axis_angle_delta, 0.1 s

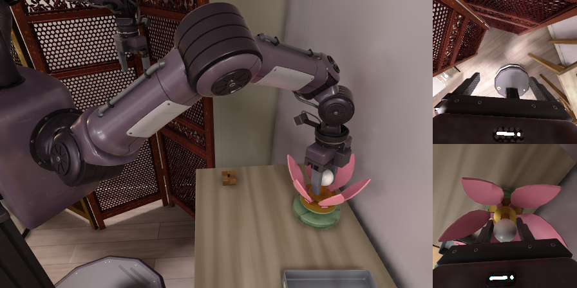R 450 -545 99, -2 -6 -100, 97 -25 0, 50. L 479 146 237, 0 0 -100, 0 -100 0, 110. Base. Camera -110 -655 577, 65 51 -57, 60 -80 -3

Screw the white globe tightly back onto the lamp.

right position: 0.1 0.0 0.1; rotation: 0.00 0.00 1.00 27.0; gripper: 5.0
left position: 0.0 0.0 0.0; rotation: -0.75 -0.66 0.00 0.1
base: 0.0 0.0 0.0
